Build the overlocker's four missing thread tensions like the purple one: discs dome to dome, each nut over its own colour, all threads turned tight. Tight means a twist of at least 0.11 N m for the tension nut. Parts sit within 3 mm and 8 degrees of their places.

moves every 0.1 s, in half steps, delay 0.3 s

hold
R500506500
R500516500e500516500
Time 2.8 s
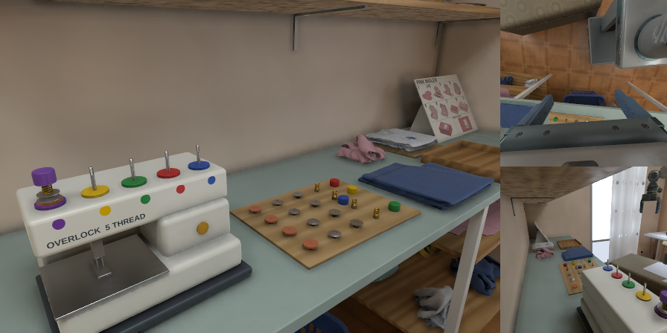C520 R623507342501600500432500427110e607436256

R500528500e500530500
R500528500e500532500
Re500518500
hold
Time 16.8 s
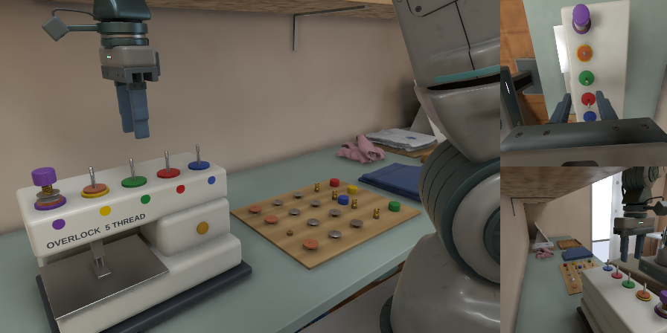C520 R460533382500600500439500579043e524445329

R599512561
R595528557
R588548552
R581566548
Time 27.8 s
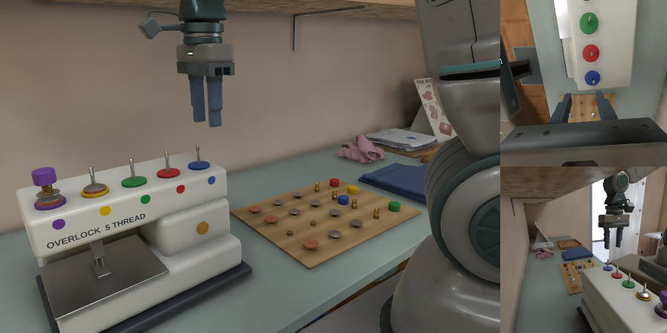C520 R489534399500600500439500579043e535442332

R581568548
R579572548
R579572548
R579574549
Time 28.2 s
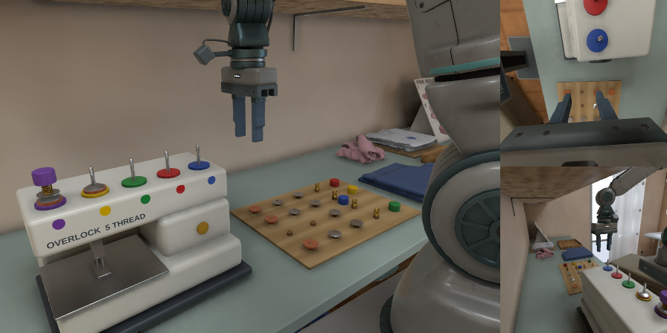C520 R507546410500600499439500579043e533443339

R579574548
R578574547
R578574547
R579574549502500501500
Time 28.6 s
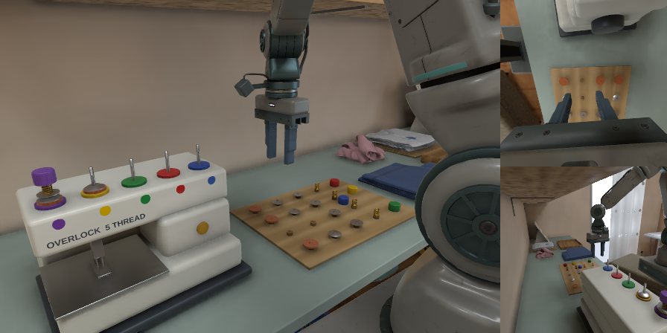C520 R523561419500600499438501579043e530448351

R579574549
R579572549
R575570548
R567564542
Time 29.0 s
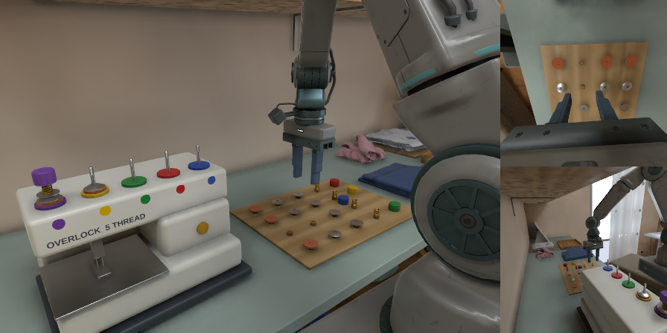C520 R536575427500600500438500579043e530454362

R557554535
R541540526
R527526517
R514512509
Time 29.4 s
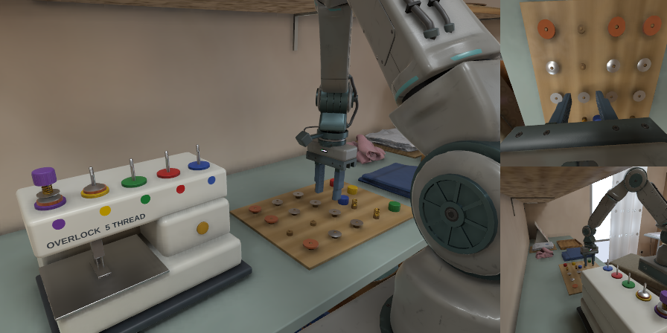C520 R551588436500600499438500579043e535463378

hold
R499500502
hold
hold
